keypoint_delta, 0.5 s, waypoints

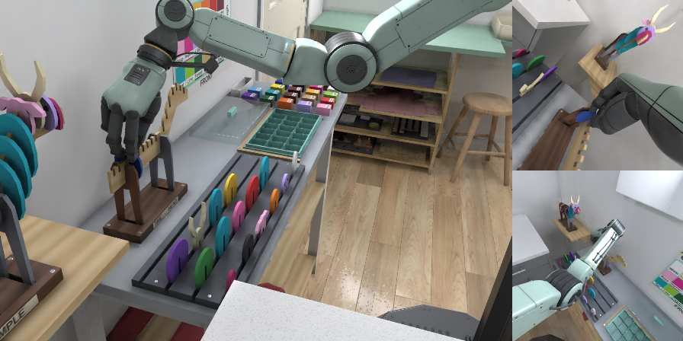R -224 418 794, -24 97 -1, -33 -9 -94, 2, tips 20 44 148, 31 64 150, 8 65 150, -13 52 67. Base. Camera 580, 2 50 87, 100 -3 0

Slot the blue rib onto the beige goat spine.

R500500500501501504498500496t500498500i500502500m500502500r500500500 B500500500
